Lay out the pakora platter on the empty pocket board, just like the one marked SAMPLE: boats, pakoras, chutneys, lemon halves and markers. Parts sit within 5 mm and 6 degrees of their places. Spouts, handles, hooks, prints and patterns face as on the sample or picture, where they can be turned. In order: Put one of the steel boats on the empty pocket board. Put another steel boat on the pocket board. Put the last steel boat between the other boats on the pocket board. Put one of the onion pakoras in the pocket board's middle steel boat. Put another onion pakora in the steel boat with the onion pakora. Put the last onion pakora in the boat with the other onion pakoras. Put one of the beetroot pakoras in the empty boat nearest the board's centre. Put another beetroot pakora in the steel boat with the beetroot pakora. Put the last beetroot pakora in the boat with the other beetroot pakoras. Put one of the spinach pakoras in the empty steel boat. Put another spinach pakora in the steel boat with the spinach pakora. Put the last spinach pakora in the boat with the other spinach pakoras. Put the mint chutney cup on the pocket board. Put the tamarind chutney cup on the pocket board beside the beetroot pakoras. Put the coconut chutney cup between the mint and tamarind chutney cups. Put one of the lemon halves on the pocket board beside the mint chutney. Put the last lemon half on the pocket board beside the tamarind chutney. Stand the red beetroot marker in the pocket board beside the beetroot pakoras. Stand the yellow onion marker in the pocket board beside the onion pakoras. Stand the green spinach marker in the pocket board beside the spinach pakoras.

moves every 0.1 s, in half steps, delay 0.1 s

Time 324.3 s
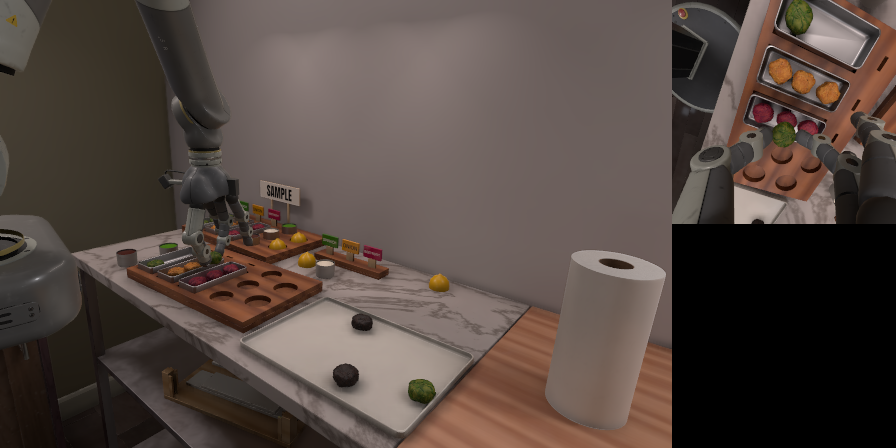C517 R441579457501600502531498595029t500473676i530595676m500526678r470595676e428435391

R429500587502520501500
R430502585502518501500
R436506579502518501500
R450514558502514501500
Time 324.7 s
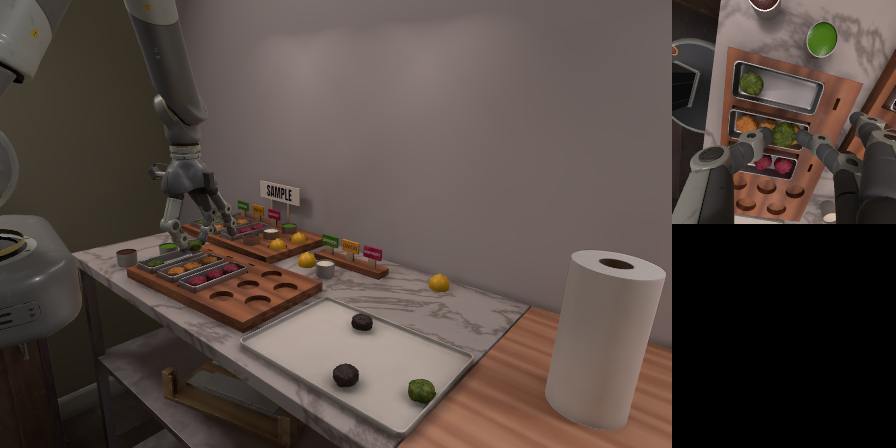C517 R424580478501600502547498588029t500473676i530594676m500526678r470595676e425440408

R469520537502508501500
R487514517
hold
R501498498
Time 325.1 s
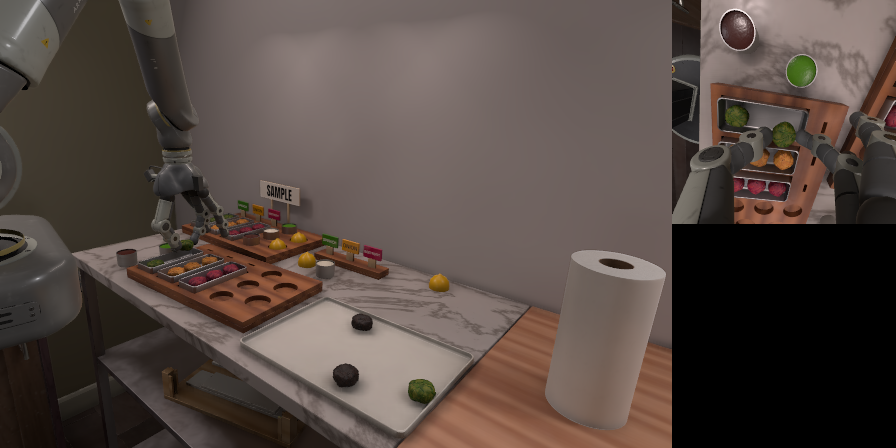C517 R419583483501600502550498587029t500473676i530594676m500526678r470595676e424443413

hold
hold
R500500500
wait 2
R491504495
R485510488
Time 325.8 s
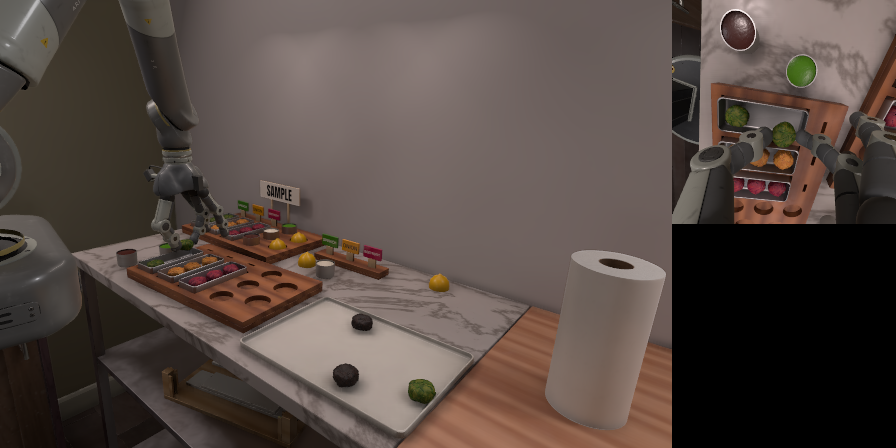C517 R419583483501600502550497587029t500473676i530594676m500526678r470595676e424443413

R488518491
R497526497
R500530500
R500524500
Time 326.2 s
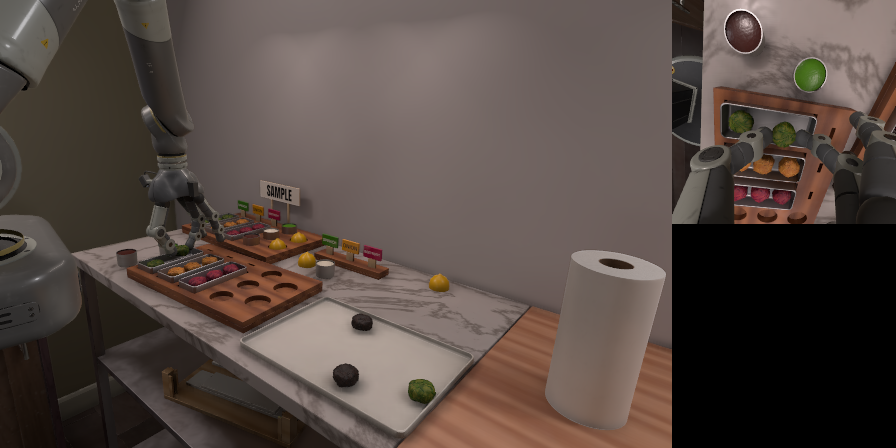C517 R417587482501600502550497587029t500473676i530594676m500526678r470595676e423444414

R498514499
Rt500505499m500492498
R501498498t500502499m500497499
Rt500499500m500501500
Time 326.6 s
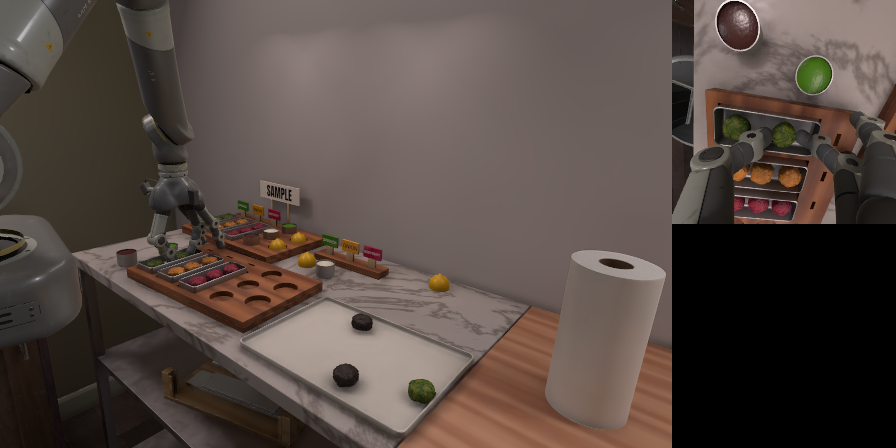C517 R417590482501600502550497587029t500473676i530594676m500526678r470595676e424446417

R500498500t500498500m500502500
R500498500501502498500t500498500m500502500
R500498500507502494500
R501496498514500490500t500498500i500504498r500504498
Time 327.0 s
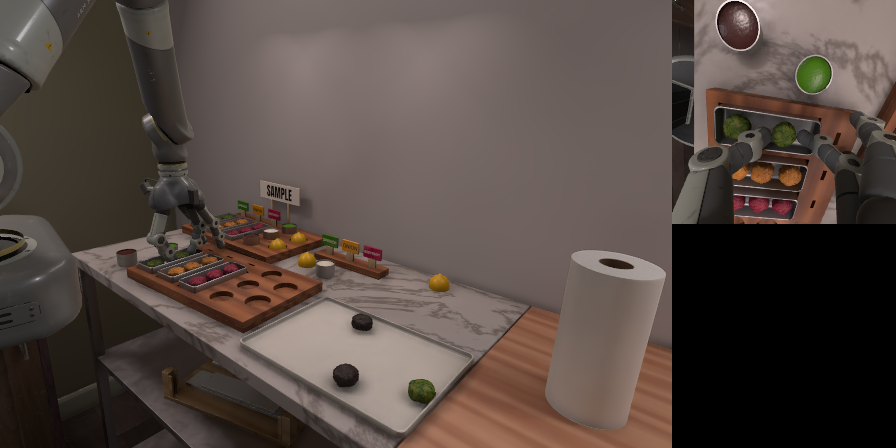C517 R417590482502600502550497586034t500471676i530594676m500528678r470595676e423445416

R499496497522500487500i500510495r500510495
R499496497525500486500i500515492r500519489
R498496499521500489500i500520488r500520488
R501496503516500491500r500517488
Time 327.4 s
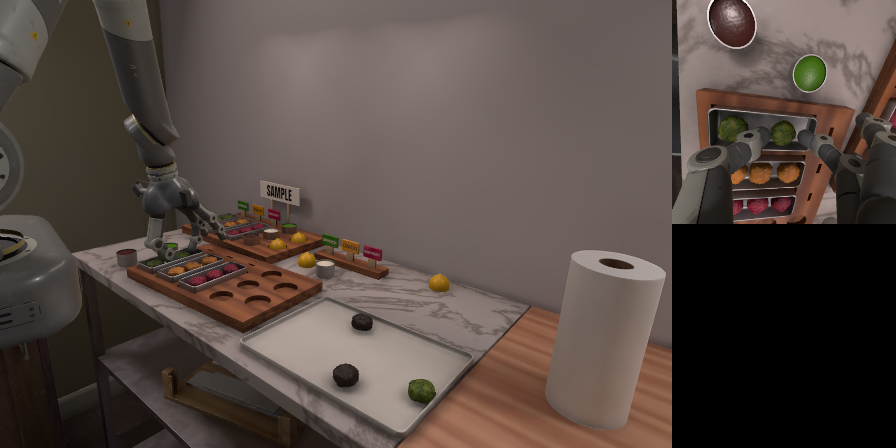C517 R417589482511598519549478584036t500469676i530606670m500529678r470608669e411440413

R505498510i500511493r500511492
R509498516i500508494r500507494
R513500518i500507495m500501500
R511500517r500501499
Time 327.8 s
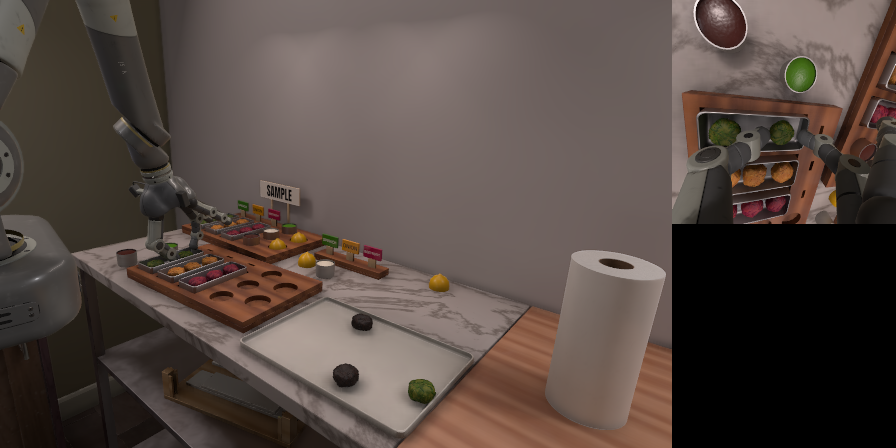C517 R419589484514596524549472583036t500469676i530621660m500528678r470623658e410440413

R507500511r500504496
hold
Rm500505502r500504496
Rm500506502
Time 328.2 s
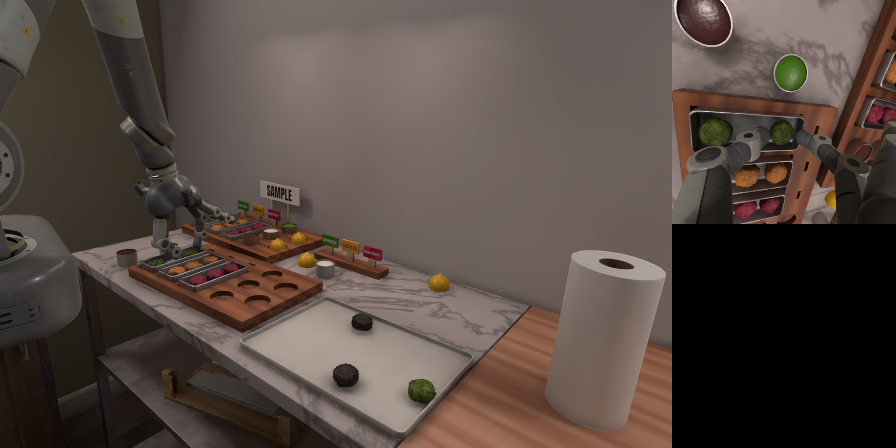C517 R420589486514596523549473583033t500469676i530625657m500526677r470622659e410440414

Rm500506502
Rm500506502r500504496
Rm500506502
hold
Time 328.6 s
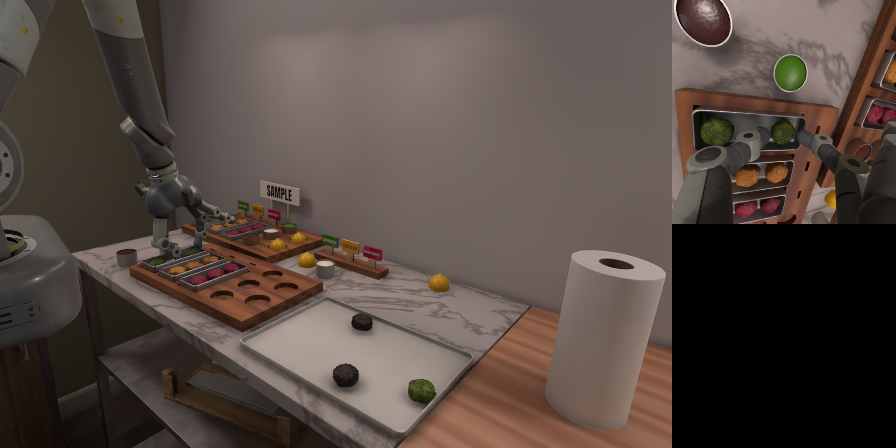C517 R420589486514596524549472583036t500469676i530625657m500528678r470622660e410440414

Rm500506501
Rm500505501
R500498500
R499490497
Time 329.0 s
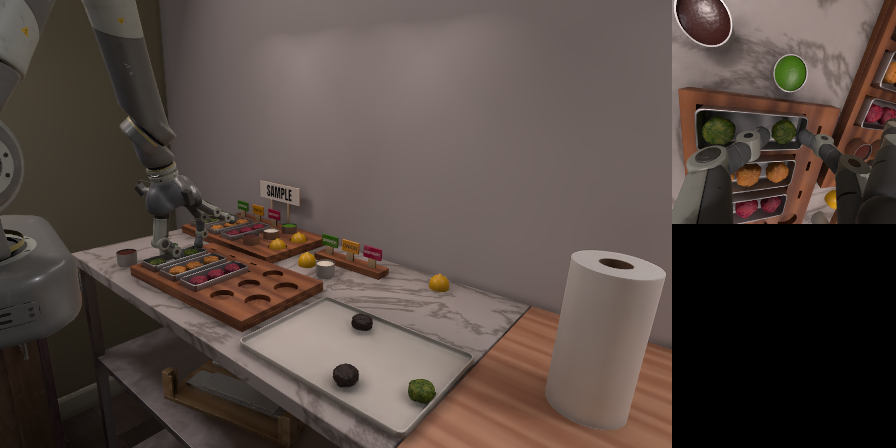C517 R420589486514596524549472583038t500469676i530625657m500530678r470622660e410440414

R499470497
R505452493t500498500m500500499
R524444475m500498499
R547450455497502503500t500498500
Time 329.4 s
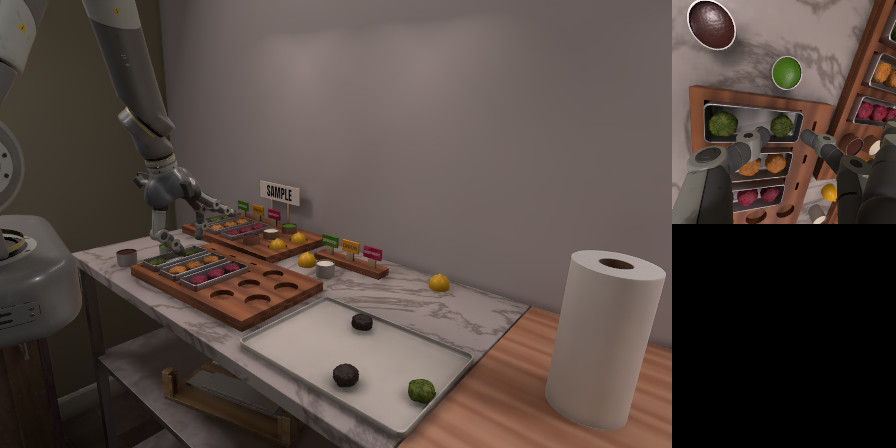C517 R421581485514596524549472583041t500468676i530625657m500533679r470622660e411436405

R564468438496504505500
R572488429496506505500
R575498426497506503500
R576500424495504502500
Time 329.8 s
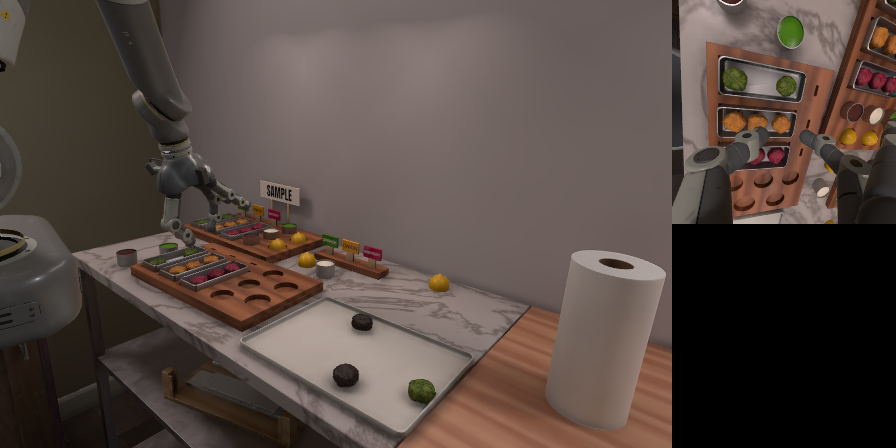C517 R433575473513597522551475582041t500467676i530625657m500532678r470622660e415432395

R576500424494504504500
R575500426494506504500
R575500426495506502500
R575500426495506502500
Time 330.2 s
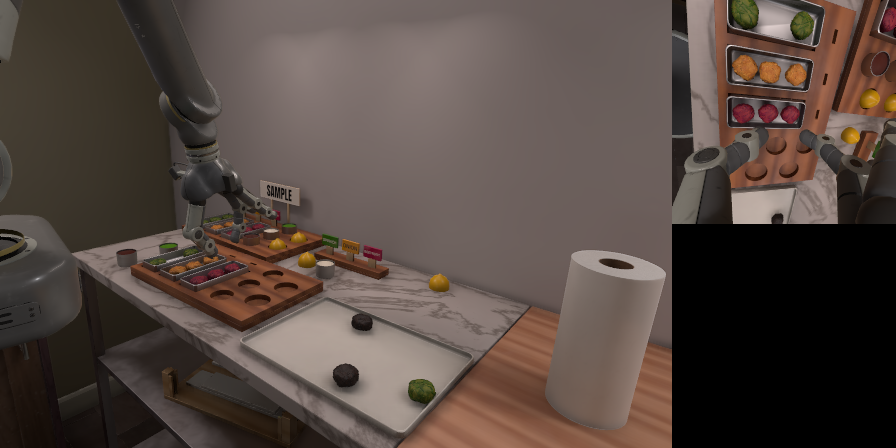C517 R449575456511598518555479581041t500467676i530625657m500532678r470622660e419430386

R575500426497506503500e524500464
R576500424497504503500
R576500424495504502500
R575500426495506502500
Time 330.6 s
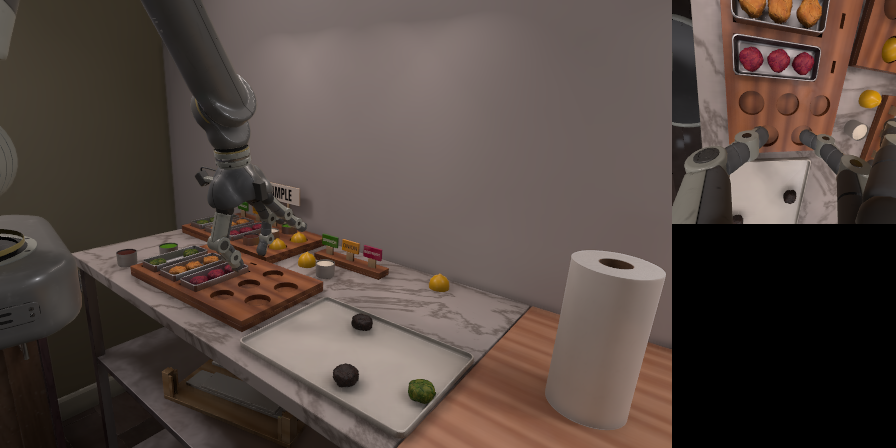C517 R466575440509598516558482579041t500467676i530625657m500532678r470622660e424430378

R577500426495506502500
R577500424495506502500
R575500426495506502500
R575500426496506500500
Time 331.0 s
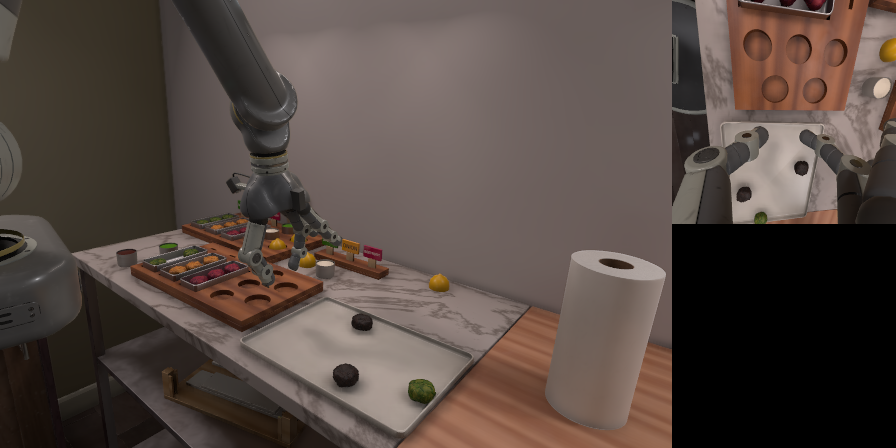C517 R485575421507599512562487577041t500467676i530625657m500531678r470622660e431432371

R575500426496504500500
R576498424495504502500
R575500426495506502500
R575500426495506502500
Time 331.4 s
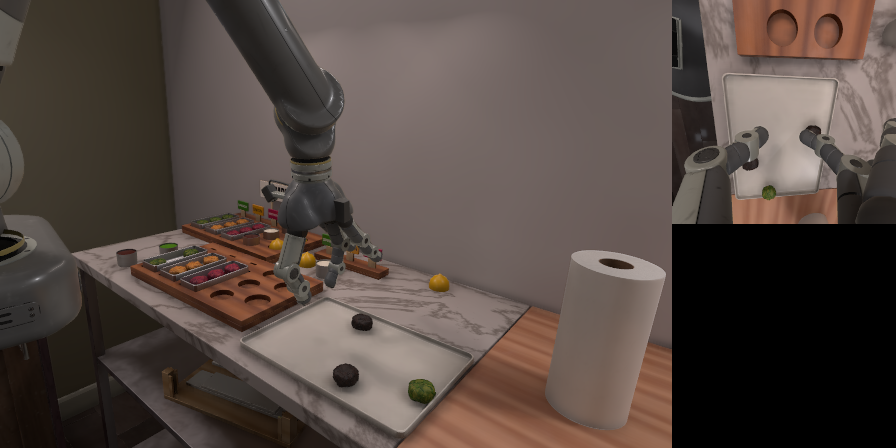C517 R499575406505599509565490575041t500467676i530625657m500531678r470622660e437434367

R575500426495506502500
R575500426496506500500
R575502426496504500500
R574504427496504500500e543528471
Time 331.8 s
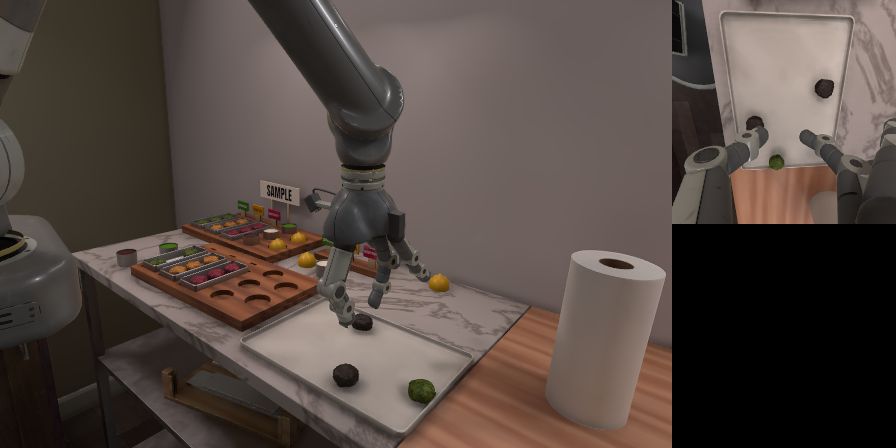C517 R516575390504600506568493573041t500467676i530625657m500531678r470622660e445438362

R571514430496506500500
R562526436496506500500
R541534458
R520534482498500499500
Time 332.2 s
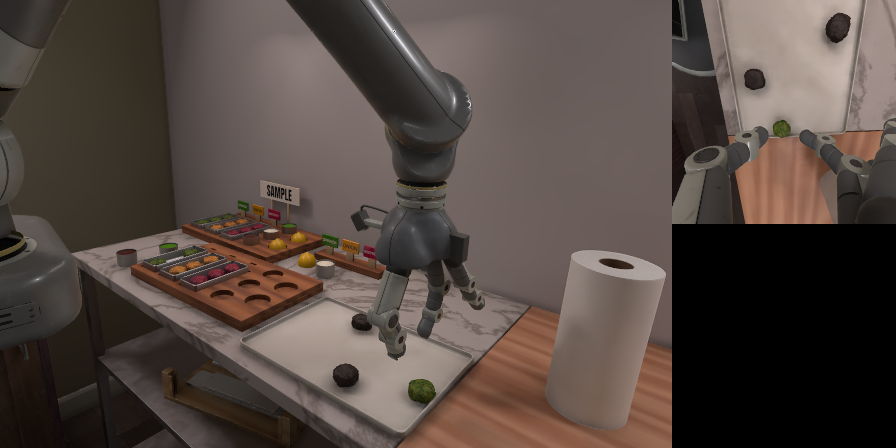C517 R531578374502600503571497570041t500467676i530625657m500531678r470622660e456445357

R506520496498500499500
R502506501
hold
hold
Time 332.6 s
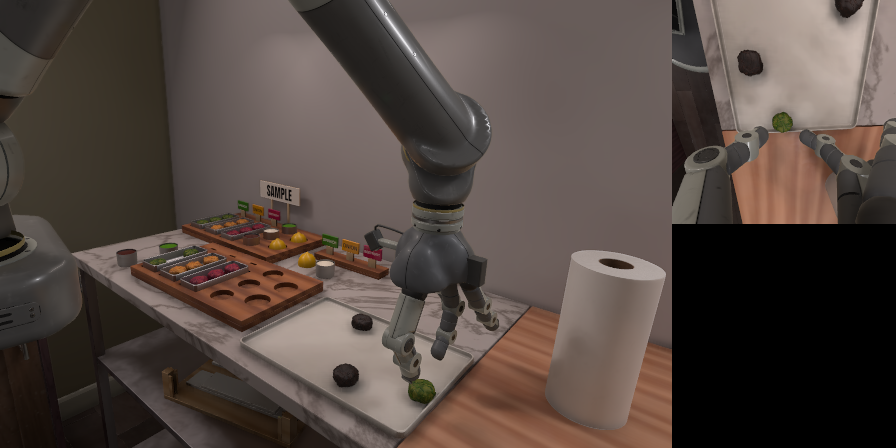C517 R534583372502600502571497570041t500467676i530625657m500531678r470622660e460448356

hold
R497518501
R498538499
R500546500
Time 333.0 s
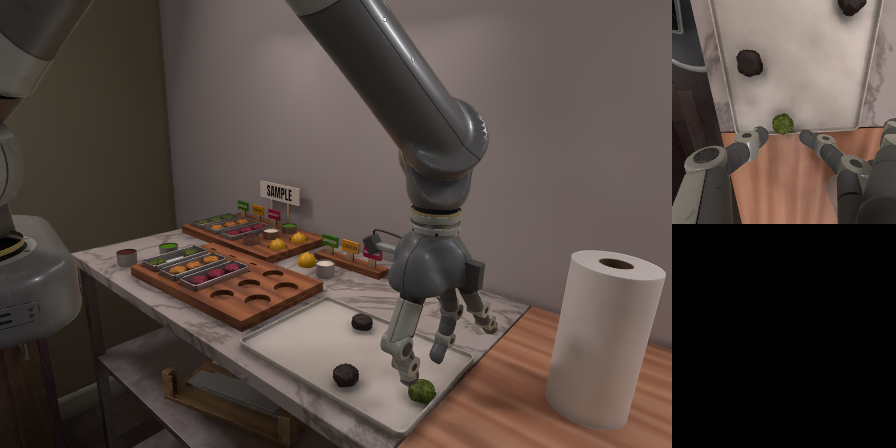C517 R533586372502600502571497570041t500467676i530625657m500531678r470622660e460449356

R500538500
R498522499
Rt500504500m500495500r500503497
R500502500t500512500m500487500
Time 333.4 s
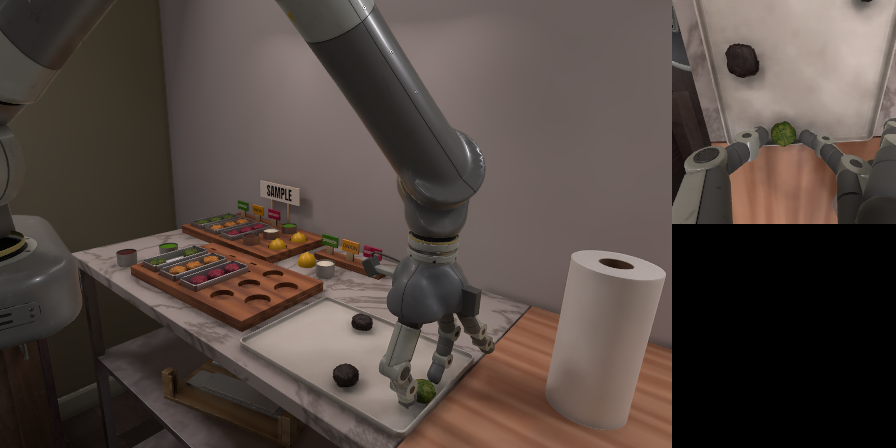C517 R534593372502600502571497570041t500467676i530625657m500531678r470622660e464453356

R500502500t500512500
Rt500503499i500499501m500496498r500503498
Rt500504498i500496504m500492496r500499500
Rt500506497i500493506m500488495r500495504
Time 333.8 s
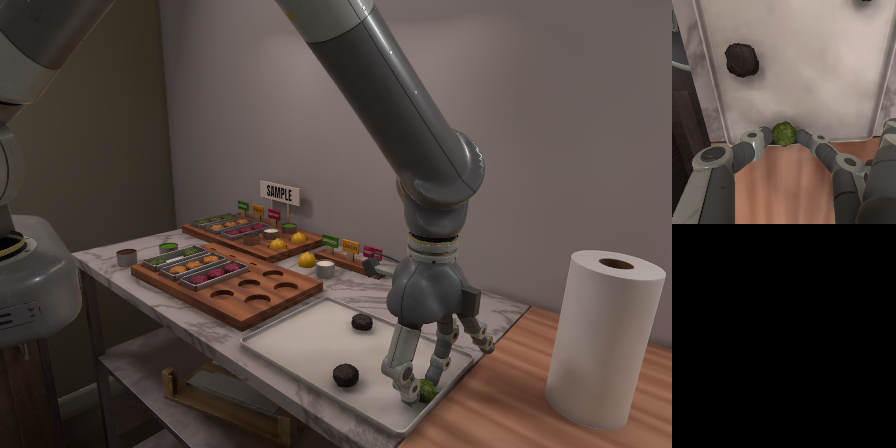C517 R534593372502600502571497570030t500473676i530624657m500526679r470622659e464453356

Ri500491508m500489496r500492506
R500496500t500508498i500490507m500488497r500492506
R500474500i500493505r500492506
R494452504i500493504r500492505
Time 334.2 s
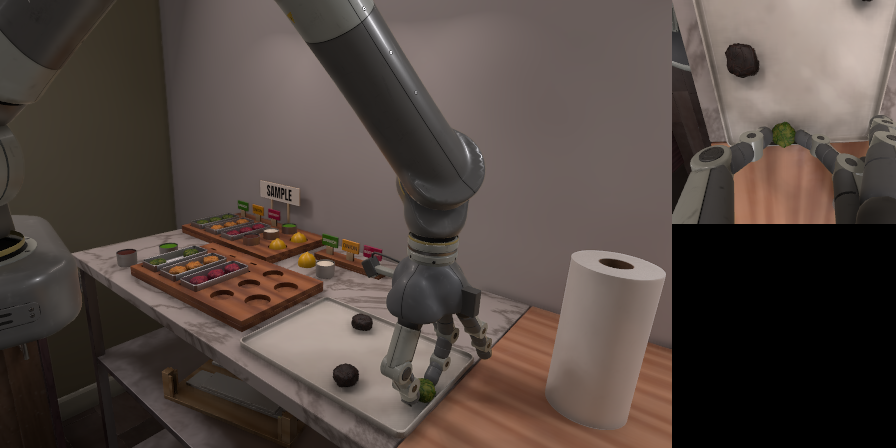C517 R533592372502600502571497570028t500473676i530612667m500524678r470614666e464453356

R472440524500502500500i500492505r500492505
R448444547500506500500i500492505r500492505
R431462566500508500500i500492504r500492505
R420484572499510502500r500492504
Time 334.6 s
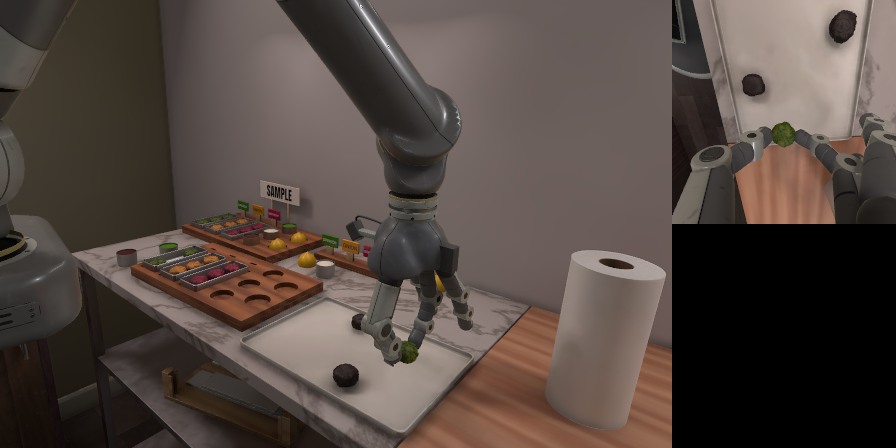C517 R523580381503600502574497567028t500473676i530602673m500524678r470603673e452442361

R418496572499510502500
R417500574501510503500i500495502
R416500575501510503500r500497501
R419500574500508500500
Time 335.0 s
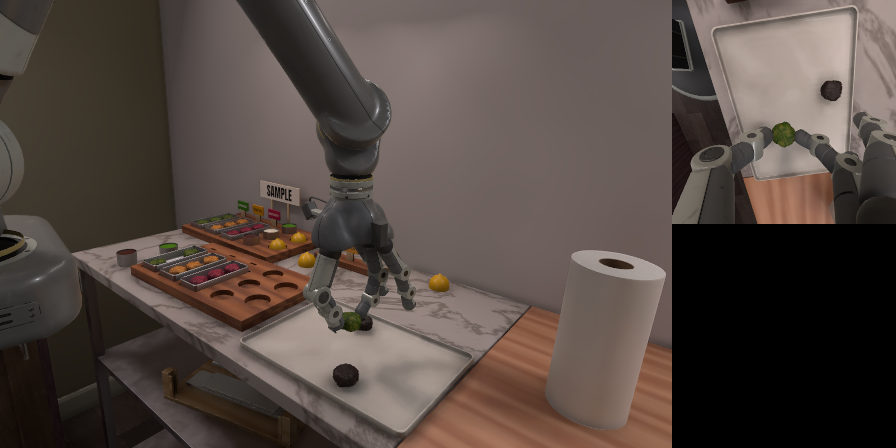C517 R507579395502600501578497562027t500473676i530597675m500524678r470597675e445438367

R419500574500508500500
R417500574501510503500
R418500572501510503500
R420500572500508500500
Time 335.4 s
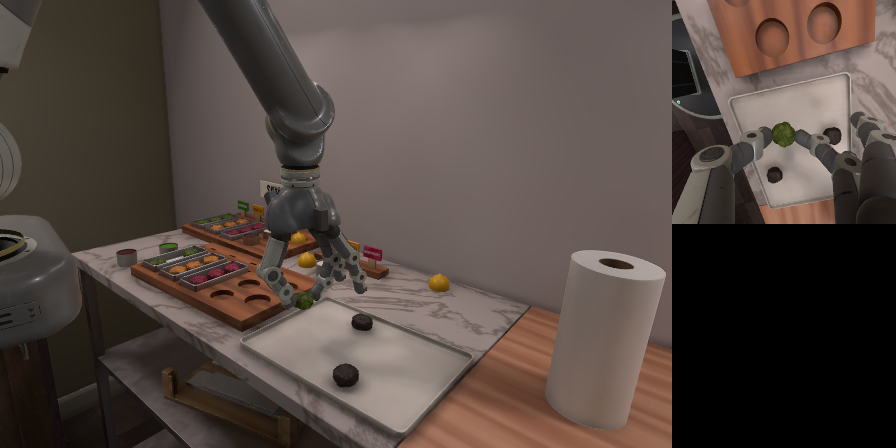C517 R487579413502600501583497555027t500473676i530595676m500524678r470595676e434433376

R417500574500508500500e473492522
R417500574502510501500
R420500572501510503500
R417500574501510503500
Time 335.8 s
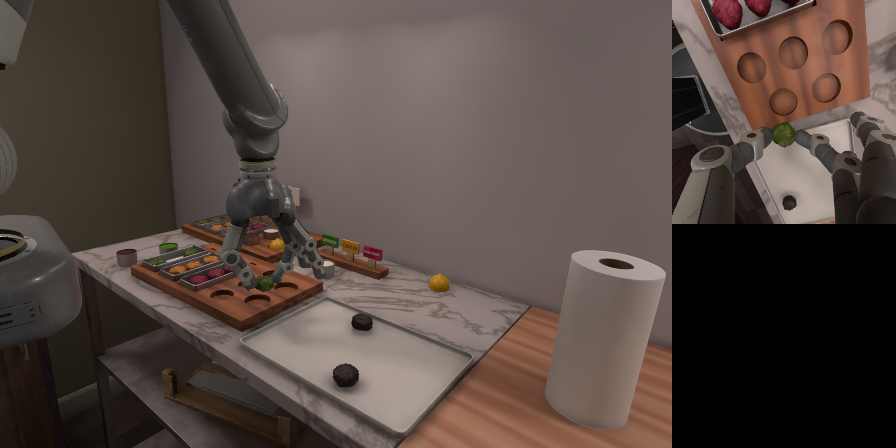C517 R471579427503600501587497550027t500473676i530595676m500524678r470595676e429432380

R417500574502510501500
R417500574500510500500
R419500574500508500500
R419500574502508501500
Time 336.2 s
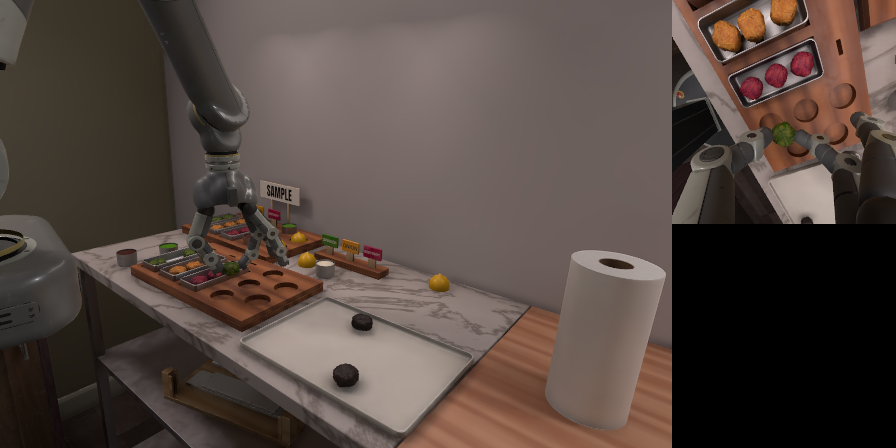C517 R452579444503600500590497543027t500473676i530595676m500524678r470595676e424432387

R418500572501510503500
R418500572501510503500
R417500574502510501500
R417500574502510501500
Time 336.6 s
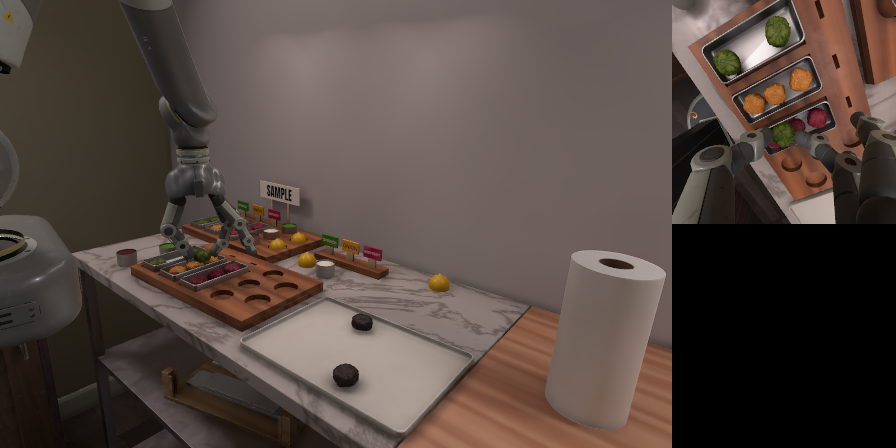C517 R432579462503600501593497535027t500473676i530595676m500524678r470595676e419434399

R420502572500508500500
R425508568500508500500
R442514551502506501500
R465518532502504501500
